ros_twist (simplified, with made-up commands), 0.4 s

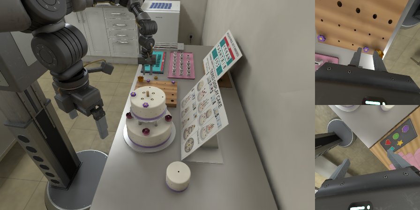R 431 -290 1214, 0 0 -100, 91 -42 0, 110. L 423 438 920, -1 0 -100, -99 -12 1, 34. Base. Camera 670 -595 1579, -13 74 -66, 98 17 0

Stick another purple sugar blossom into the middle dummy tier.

right_twist: {linear: {x: 0.000, y: 0.000, z: 0.000}, angular: {x: 0.00, y: 0.00, z: 0.00}}
right_gripper: {position: 0.110}
left_twist: {linear: {x: -0.003, y: 0.036, z: -0.096}, angular: {x: 0.00, y: 0.00, z: 0.00}}
left_gripper: {position: 0.034}
cmd_vel: {linear: {x: 0.000, y: 0.000}, angular: {z: 0.000}}
